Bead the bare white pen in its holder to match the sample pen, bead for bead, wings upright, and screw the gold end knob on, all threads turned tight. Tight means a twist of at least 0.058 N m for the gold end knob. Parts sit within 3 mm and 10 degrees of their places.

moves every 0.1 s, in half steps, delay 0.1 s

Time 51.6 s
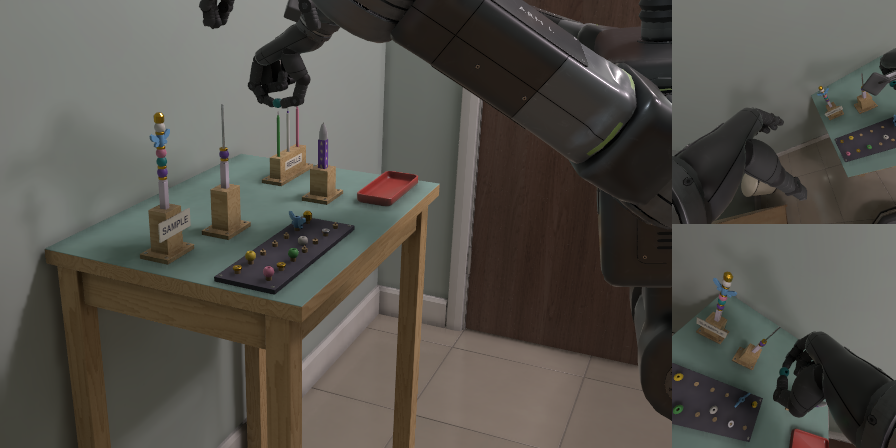C522 R476575572500600500413500549004t517533607i518559608m507544566r490542559l478541554e560542607 L479533503500600500597500474096t515512623i521394624m504394625r487393622l472396602e509511422

R425472505501490502500
R435490505501494502500
R451504503
R466512504
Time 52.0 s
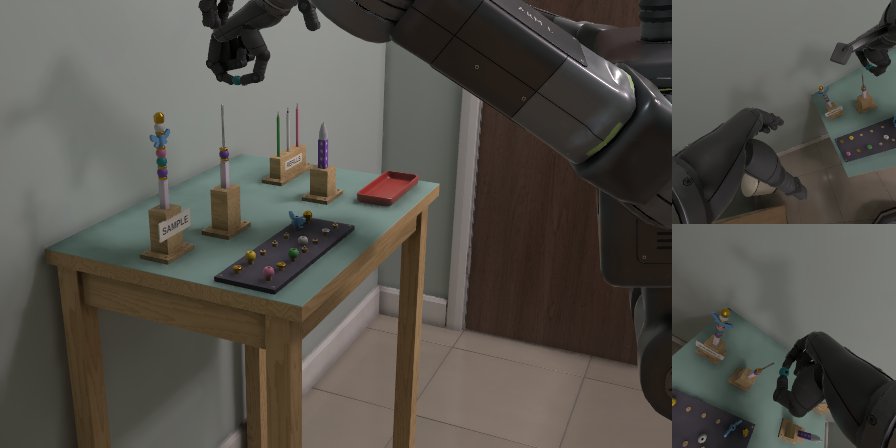C522 R460568573501600500409501542004t517533607i518559608m507544566r490542559l478541554e551539599 L479533503500600500597500474096t515512623i521394624m504394625r487393622l472396602e509511422

R484512504
R496508501
hold
hold
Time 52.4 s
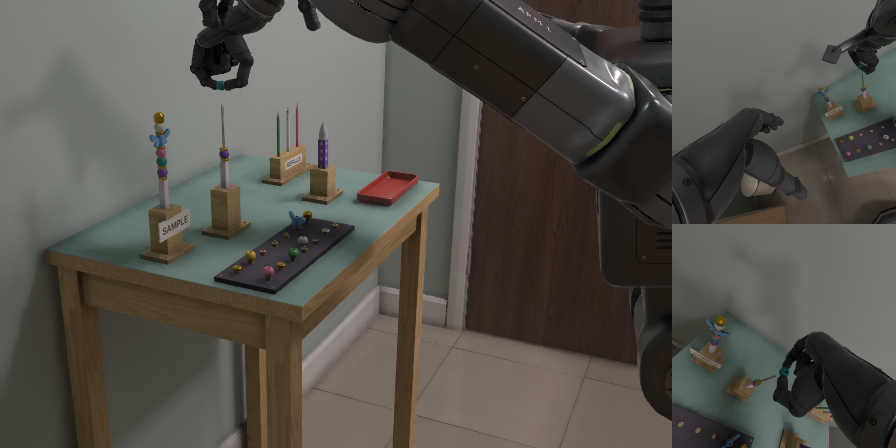C522 R455570574500600501409500541004t517533607i518559608m507544566r490542559l478541554e548540597 L479533503500600500597500474096t515512623i521394624m504394625r487393622l472396602e509511422

hold
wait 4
R502500499
R502504499
R502508499
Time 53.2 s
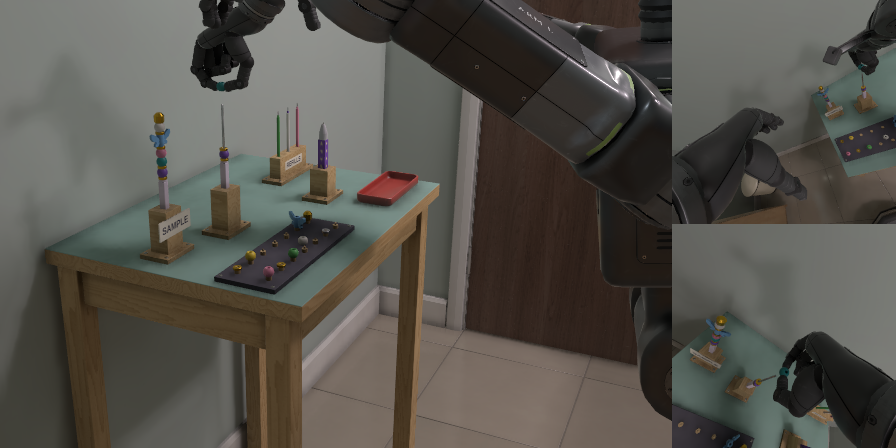C522 R455571574500600501409500542004t517533607i518559608m507544566r490542559l478541554e548540597 L479533503500600500597500474096t515512623i521394624m504394625r487393622l472396602e509511422

R502508499
R502510499
R502510499
R502510499
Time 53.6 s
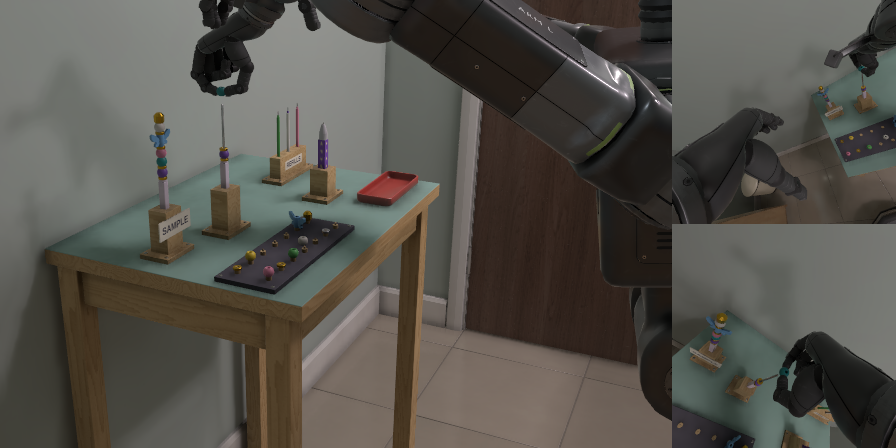C522 R455573574500600501409500542004t517533607i518559608m507544566r490542559l478541554e548541597 L479533503500600500597500474096t515512623i521394624m504394625r487393622l472396602e509511422

R502508499
R502506499
R502504499
R502502499
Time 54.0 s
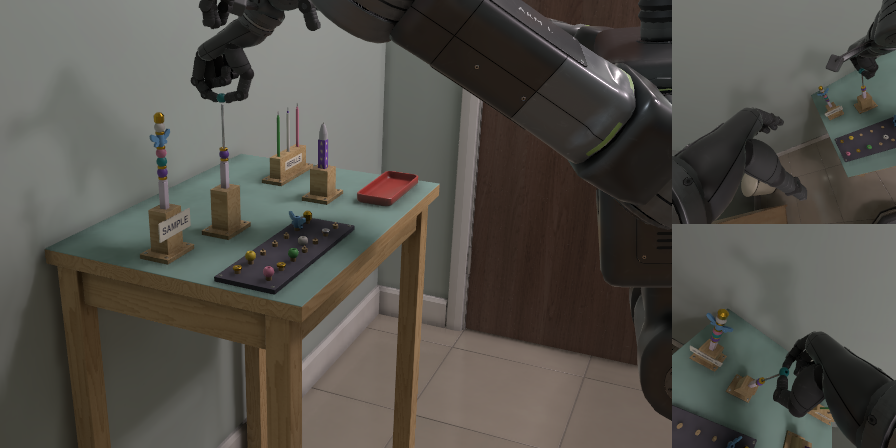C522 R455575574500600501409500542004t517533607i518559608m507544566r490542559l478541554e548542597 L479533503500600500597500474096t515512623i521394624m504394625r487393622l472396602e509511422

R502502499
R503502498
R503502498
R502502499
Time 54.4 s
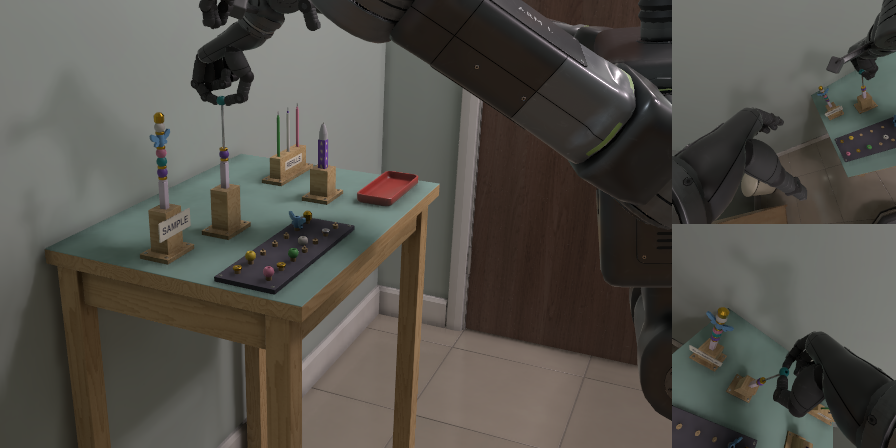C522 R455576574500600501409500542004t517533607i518559608m507544566r490542559l478541554e548543598 L479533503500600500597500474096t515512623i521394624m504394625r487393622l472396602e509511422

R502502499
hold
hold
R502498499
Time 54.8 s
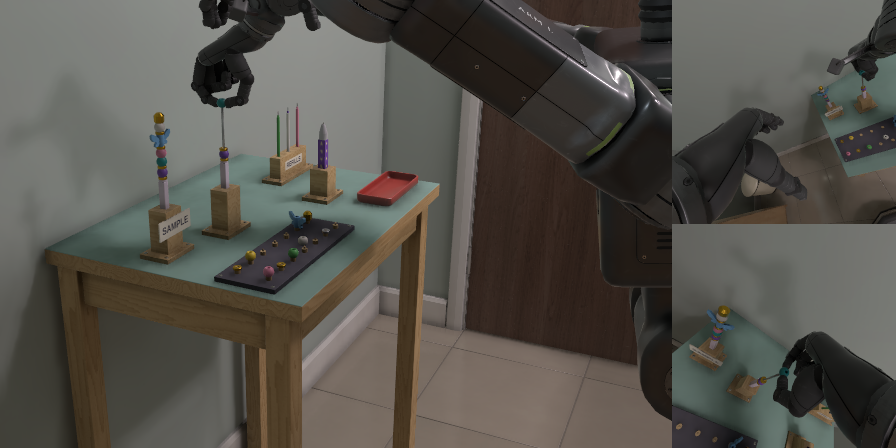C522 R455577574500600501409500542004t517533607i518559608m507544566r490542559l478541554e548543598 L479533503500600500597500474096t515512623i521394624m504394625r487393622l472396602e509511422

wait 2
R502506499
R502514499
R503526498
R502534499
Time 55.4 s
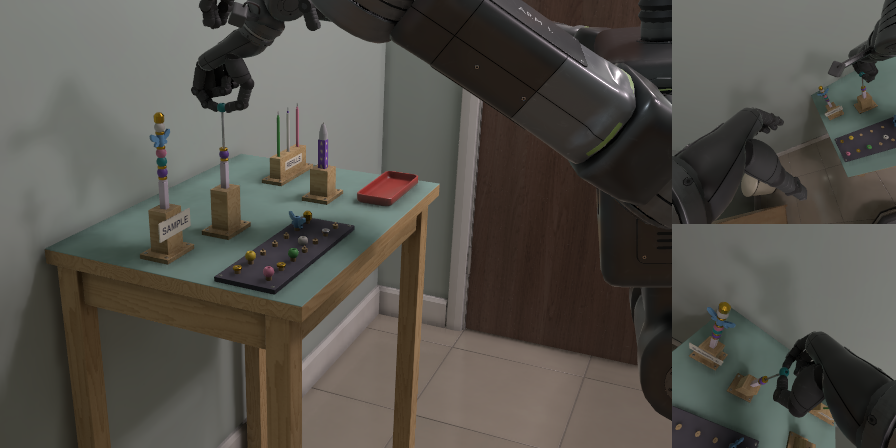C522 R455580574500600501409500542004t517533607i518559608m507544566r490542559l478541554e548544598 L479533503500600500597500474096t515512623i521394624m504394625r487393622l472396602e509511422

R502542499
R502546499
R503542498
R502532499
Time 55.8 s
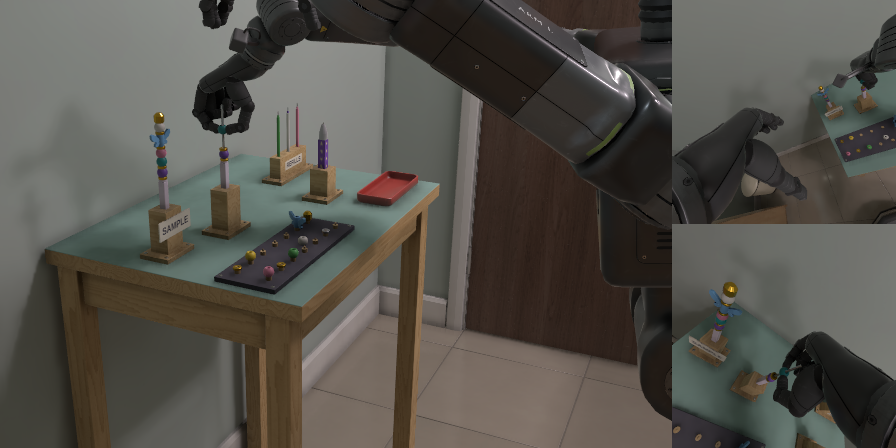C522 R455589574500600501409500542004t517533607i518559608m507544566r490542559l478541554e549548599 L479533503500600500597500474096t515512623i521394624m504394625r487393622l472396602e509511422

R502520499
R500510497
R502504499
hold
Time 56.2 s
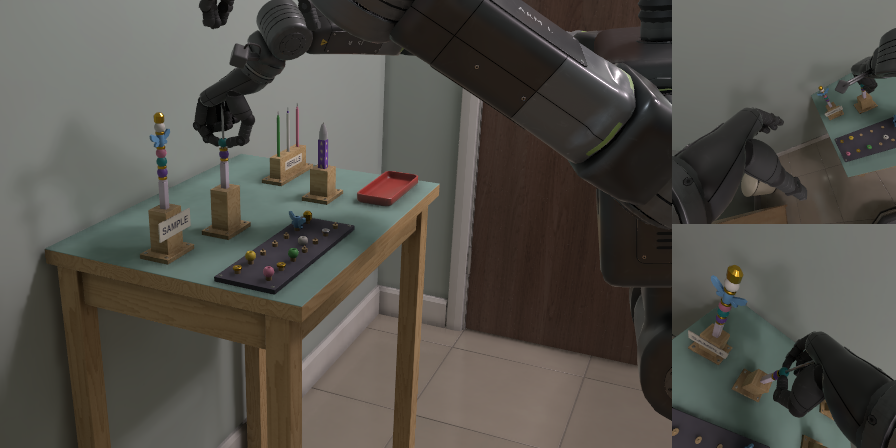C522 R455594574500600501409500542004t517533607i518559608m507544566r490542559l478541554e549550599 L479533503500600500597500474096t515512623i521394624m504394625r487393622l472396602e509511422

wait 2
Rt500501499i500498499
Rt499500500i500499500
Rt500499500i500501500
Rt500498500i500502500
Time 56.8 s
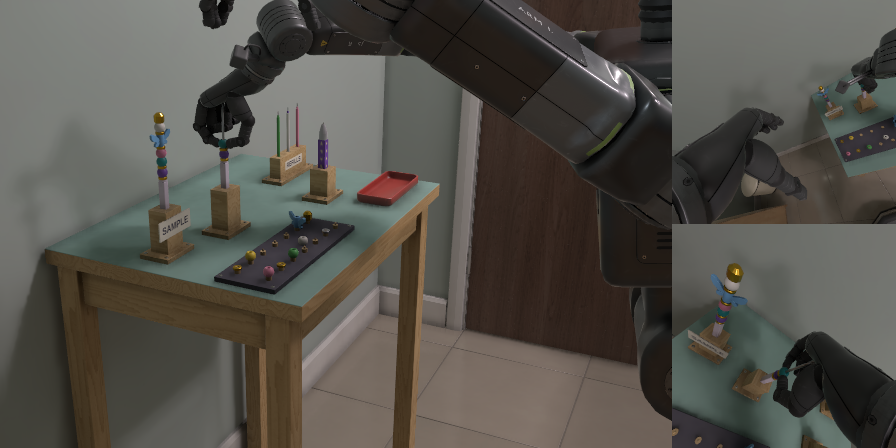C522 R455594574500600501409500542004t517533607i518559608m507544566r490542559l478541554e549551599 L479533503500600500597500474096t515512623i521394624m504394625r487393622l472396602e509511422

Rt501497501i500502500
Rt500496501i499503500
Rt500494500i499507499m500499503r500500502l500500502
Rt499496499m500499505r500500503
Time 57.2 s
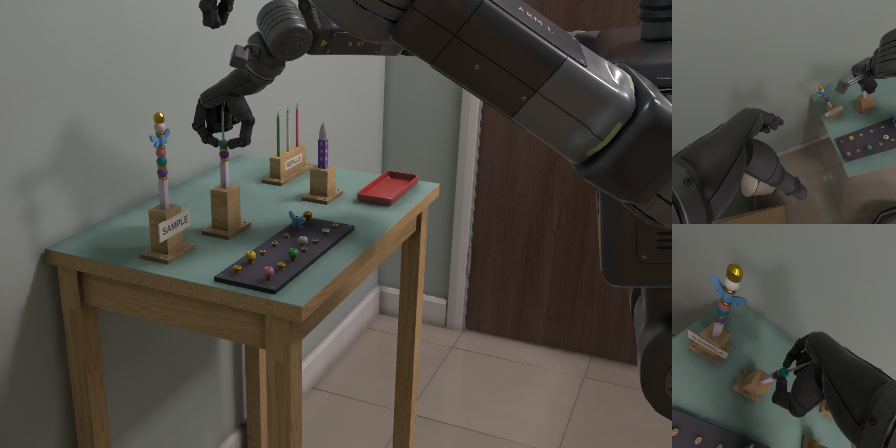C522 R455594574500600501409500542008t517530607i518562609m507544566r490542559l478541554e549551599 L479533503500600500597500474096t515512623i521394624m504394625r487393622l472396602e509511422

Rt500498499m500500506r500500504l500500503
Rm500500505
Rl500500502
Rr500500502
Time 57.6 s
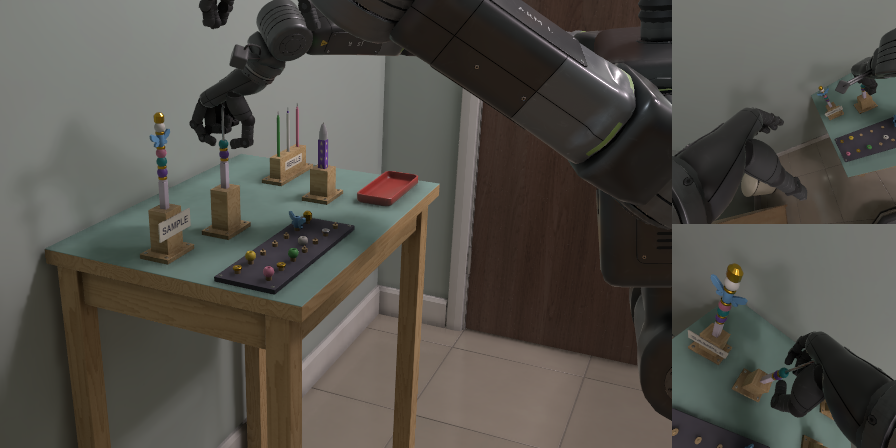C522 R455594574500600501409500542015t517526607i517568608m507544572r490542563l478541557e549551599 L479533503500600500597500474096t515512623i521394624m504394625r487393622l472396602e509511422

R505496504
R509494513
R515492524r500499501l501499501
R521490532
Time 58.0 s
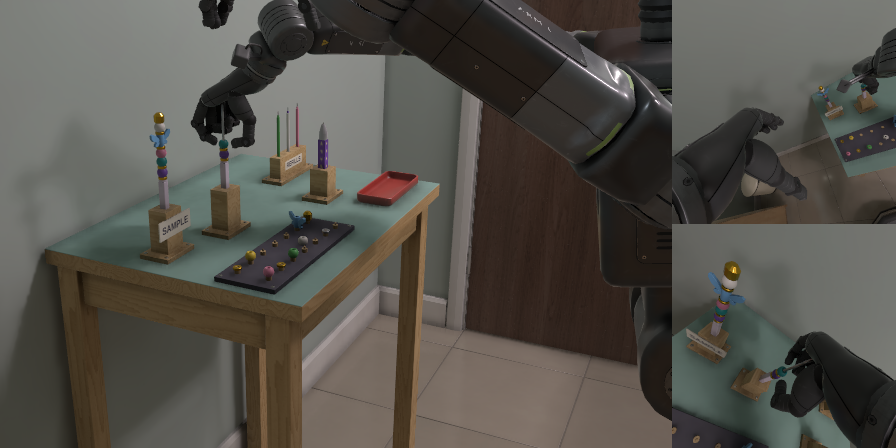C522 R456593576500600501409500542015t517526606i517568608m507543574r490541565l478541558e550551600 L479533503500600500597500474096t515512623i521394624m504394625r487393622l472396602e509511422

R530490528r500499501
R538492512l500499501
R550496491
R561498476
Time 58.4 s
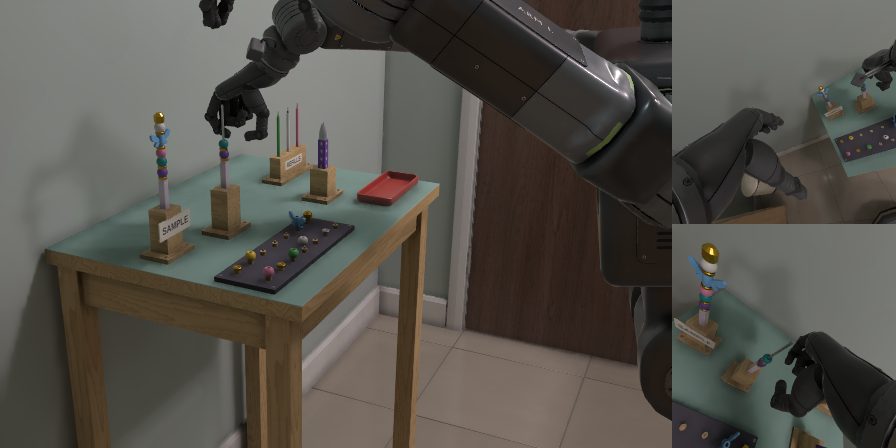C522 R461592581500600501409500542015t517526606i517568608m507543574r490540566l479539559e556550605 L479533503500600500597500474096t515512623i521394624m504394625r487393622l472396602e509511422

R566502458
R565508436
R551516417
R528524406499500498500e470500479
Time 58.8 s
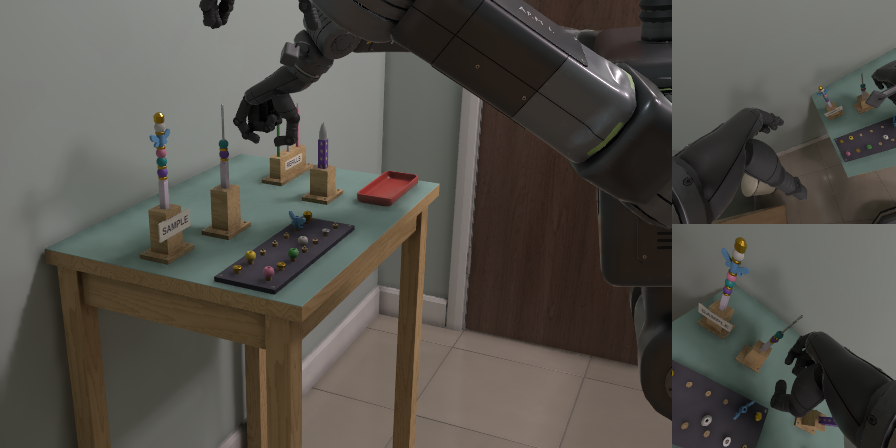C522 R474593573499600501409499542015t517526606i517568608m507543574r490540566l478539560e561551609 L479533503500600500597500474096t515512623i521394624m504394625r487393622l472396602e509511422

R509530400
R500530397
R499532395
R498530398
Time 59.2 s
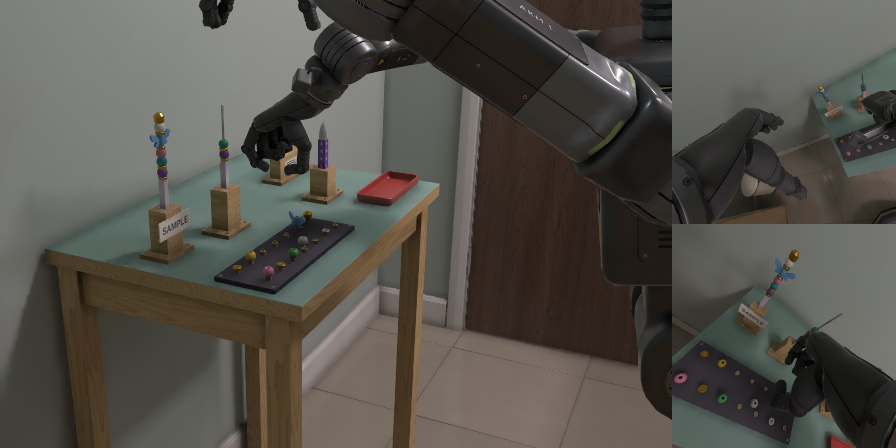C522 R478599553500600500409500542015t517526606i517568608m507543574r490540566l478539560e553552603 L479533503500600500597500474096t515512623i521394624m504394625r487393622l472396602e509511422

R499534400
R499536402
R498542415
R500552438
